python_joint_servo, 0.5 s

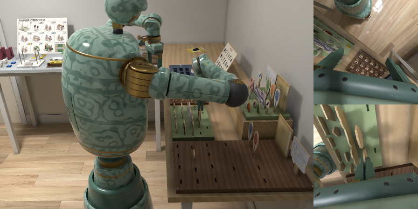R joints 86 27 -87 113 -138 112 -17, 409 -75 99, 0 0 -100, 91 -42 0, 3. L joints 113 61 -90 141 -113 113 -137, 319 222 221, 0 0 -100, 0 100 0, 110. Torso joints 307. Base. Camera -249 -1078 748, 36 81 -47, 91 -42 -2
right.servo_j([1.502, 0.477, -1.523, 1.969, -2.401, 1.948, -0.291])
right.gripper.move(0.003)
left.servo_j([1.970, 1.065, -1.575, 2.464, -1.970, 1.969, -2.383])
left.gripper.move(0.110)
torso.move(0.307)
base.move(0.000, 0.000, 0.000)

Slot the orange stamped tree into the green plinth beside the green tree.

right.servo_j([1.499, 0.477, -1.525, 1.969, -2.405, 1.945, -0.288])
right.gripper.move(0.018)
